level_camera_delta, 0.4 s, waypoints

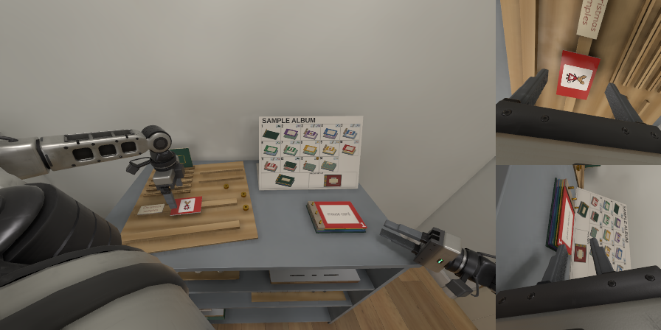R 405 439 269, -70 15 70, -22 -98 0, 36. L -245 419 391, -1 100 0, -14 0 99, 91. Base. Camera 509, 0 60 80, 100 0 0

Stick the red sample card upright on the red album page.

R500500500 L502556501500500499500
